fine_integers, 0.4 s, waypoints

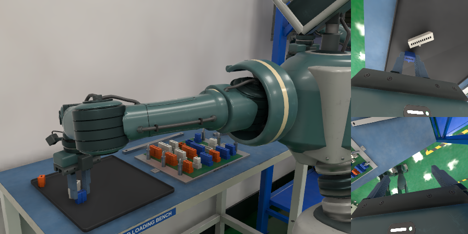R 363 -357 272, -1 0 -100, -12 -99 0, 110. L 364 502 36, 0 0 -100, 29 -96 0, 27. Base. Camera -439 720 483, 81 -52 -29, -54 -84 1
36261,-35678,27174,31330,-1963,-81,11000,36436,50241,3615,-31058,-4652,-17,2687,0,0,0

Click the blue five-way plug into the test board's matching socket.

36252,-35663,27156,31330,-1965,-82,11000,36576,49762,7391,-31101,-4393,-35,0,-1,-3,0
